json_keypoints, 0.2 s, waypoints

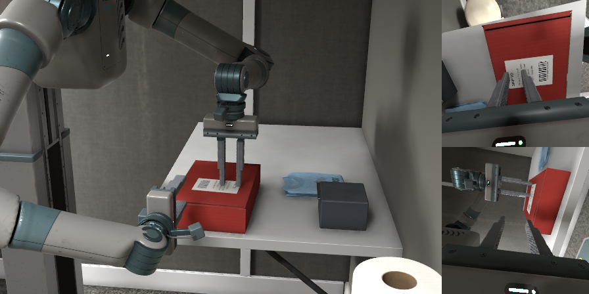R 328 -217 125, 5 100 0, 0 0 -100, 50. L 419 -39 86, 0 0 -100, -100 4 0, 30. Base. Camera 576 -1344 634, -13 93 -33, 99 14 0
{"right": {"points": [322.1, -337.2, 125.1, 328.1, -217.4, 160.6, 327.7, -217.2, 90.1]}, "left": {"points": [418.6, -38.1, 205.6, 393.9, -37.6, 85.6, 443.5, -39.8, 85.6]}, "base": [0.0, 0.0, 0.000]}

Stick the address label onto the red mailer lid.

{"right": {"points": [322.3, -337.2, 124.8, 328.3, -217.4, 160.4, 327.9, -217.2, 90.0]}, "left": {"points": [403.7, -39.4, 199.8, 378.7, -38.7, 79.9, 428.3, -41.0, 79.8]}, "base": [0.1, 0.0, 0.000]}
